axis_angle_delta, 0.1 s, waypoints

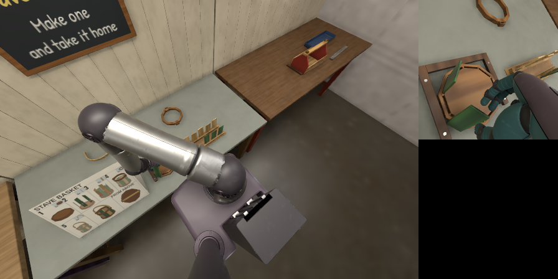R 424 192 137, -11 14 -98, 57 -80 -18, 28, tips 16 26 124, 24 68 125, 6 69 125, -10 40 66, -22 39 59. Base. Camera -7 117 1033, 37 -29 -88, -61 -79 0

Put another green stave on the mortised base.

position: 0.1 0.0 0.0; rotation: -0.96 0.28 -0.02 0.3; gripper: 2.8; thumb: 0.0 0.0 0.0; index: 0.0 0.1 0.0; middle: 0.0 0.0 0.0; ring: 0.0 0.0 0.0; little: 0.1 0.0 0.1
base: 0.0 0.0 0.0
